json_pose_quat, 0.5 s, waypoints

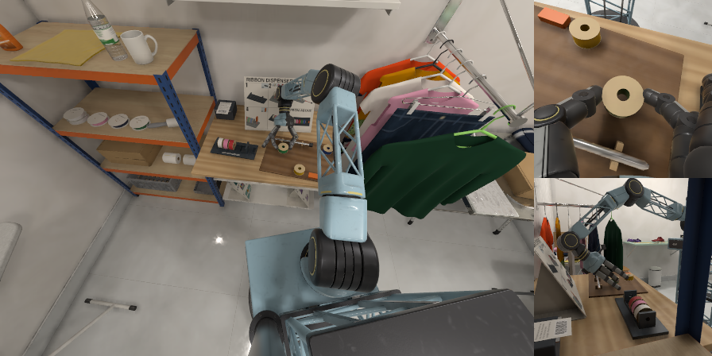R 705 -28 57, -72 15 -67, 14 99 7, 51, tips 0 -38 175, 30 111 168, 0 36 177, -30 111 168. Base. Camera 10 191 845, 53 -10 -84, -18 -98 0
{"arm": {"position": [0.705, -0.028, 0.057], "rotation": [0.400, -0.050, -0.914, -0.058], "gripper": 0.051, "thumb": [0.000, -0.038, 0.175], "index": [0.030, 0.111, 0.168], "middle": [0.000, 0.036, 0.177], "ring": [-0.030, 0.111, 0.168]}, "base": [0.000, 0.000, 0.000]}

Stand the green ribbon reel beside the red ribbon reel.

{"arm": {"position": [0.719, 0.033, 0.093], "rotation": [0.233, 0.123, -0.959, -0.101], "gripper": 0.036, "thumb": [0.000, -0.017, 0.170], "index": [0.030, 0.098, 0.175], "middle": [0.000, 0.004, 0.167], "ring": [-0.030, 0.102, 0.173]}}
